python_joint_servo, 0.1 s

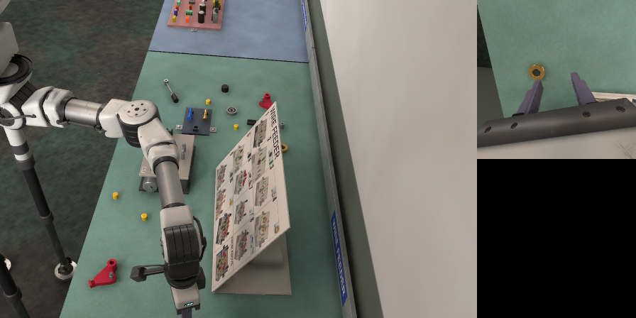R joints 10 98 94 64 81 90 86, 719 -434 79, -1 0 -100, -34 94 0, 52. Torso joints 570. Base. Camera 797 -944 1016, 2 72 -69, 100 4 7
arm.servo_j([0.180, 1.711, 1.644, 1.110, 1.406, 1.567, 1.508])
arm.gripper.move(0.052)
torso.move(0.570)
base.move(0.000, 0.000, 0.000)

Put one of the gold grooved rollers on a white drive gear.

arm.servo_j([0.305, 1.690, 1.658, 0.911, 1.421, 1.563, 1.579])
